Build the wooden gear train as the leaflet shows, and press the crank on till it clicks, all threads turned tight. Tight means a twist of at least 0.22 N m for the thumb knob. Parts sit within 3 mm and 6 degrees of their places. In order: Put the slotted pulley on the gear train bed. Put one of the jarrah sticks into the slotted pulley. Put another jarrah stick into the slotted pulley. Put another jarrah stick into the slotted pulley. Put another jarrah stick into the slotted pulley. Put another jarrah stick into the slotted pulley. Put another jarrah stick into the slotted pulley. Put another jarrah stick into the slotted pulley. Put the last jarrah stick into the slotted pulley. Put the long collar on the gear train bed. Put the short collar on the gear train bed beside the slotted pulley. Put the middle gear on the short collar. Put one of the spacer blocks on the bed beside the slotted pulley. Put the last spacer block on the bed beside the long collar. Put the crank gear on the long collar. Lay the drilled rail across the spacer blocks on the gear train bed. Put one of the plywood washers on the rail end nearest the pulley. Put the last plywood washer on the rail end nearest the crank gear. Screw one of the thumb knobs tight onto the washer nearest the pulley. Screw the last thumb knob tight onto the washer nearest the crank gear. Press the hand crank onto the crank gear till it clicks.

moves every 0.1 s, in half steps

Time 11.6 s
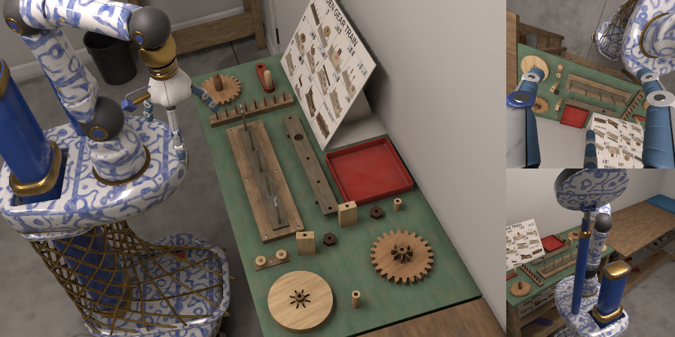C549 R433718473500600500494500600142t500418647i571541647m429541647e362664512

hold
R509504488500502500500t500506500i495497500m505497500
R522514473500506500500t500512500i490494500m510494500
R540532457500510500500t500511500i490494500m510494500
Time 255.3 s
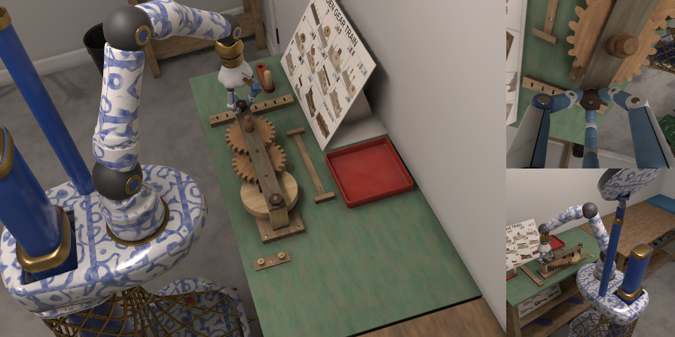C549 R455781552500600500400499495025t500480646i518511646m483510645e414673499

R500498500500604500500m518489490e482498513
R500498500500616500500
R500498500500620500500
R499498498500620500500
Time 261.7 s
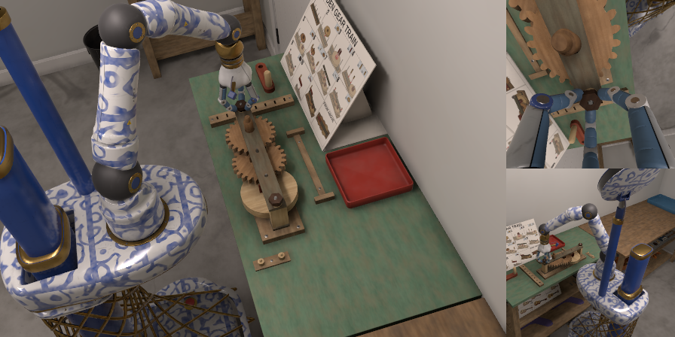C549 R455781552499600500423500564025t500479645i518510646m482510645e411673502

R500498500500618500500
R500498500500620500500
R500498500500620500500e479502518
R500498500500618500500
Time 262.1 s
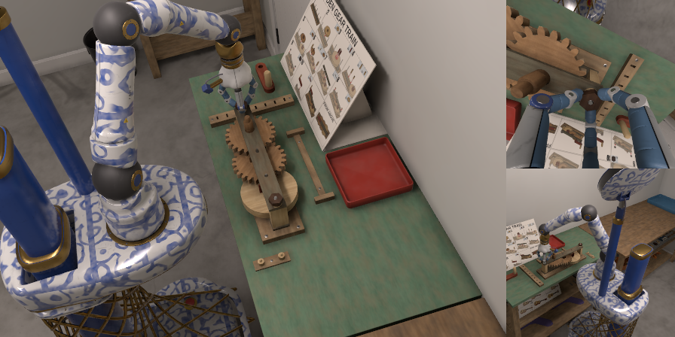C549 R455781552499600500499500600025t500479645i518510646m482510645e408673504

R500498500500618500500
R500498500500620500500
R500498500500620500500
R500498500500620500500
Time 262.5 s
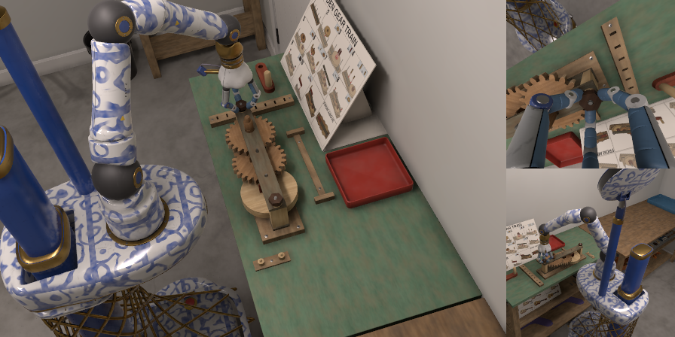C549 R455781552499600500576500565025t500479645i518510645m482510645e404674508

R500498500500618500500e476508521
R500498500500620500500
R500498500500620500500
R500498500500618500500
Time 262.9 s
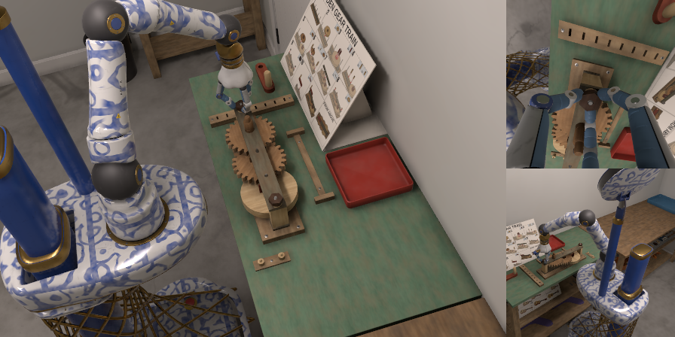C549 R455781552499600500599501485025t500479645i518510645m482510645e399676512

R500498500500618500500
R500498500500620500500e472514526
R500498500500620500500
R500498500499618498500
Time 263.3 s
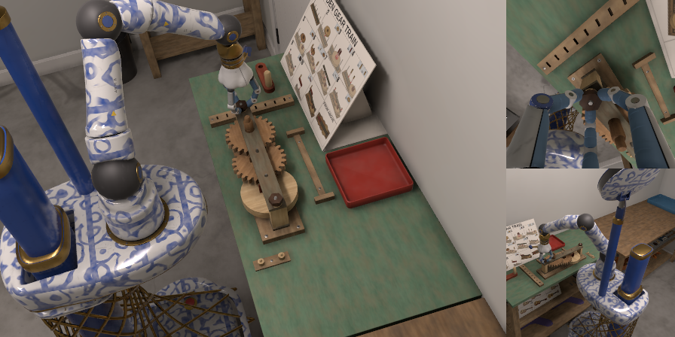C549 R455781552499600500561501421025t500479645i518510645m482510645e394678517

R500498500499616498500
R500498500500608500500t500508497i489493495m512494495e470522527
R500498500500588500500t500501499i498499499m502499499
R500498500500560500500t500499500i500501500m499500500
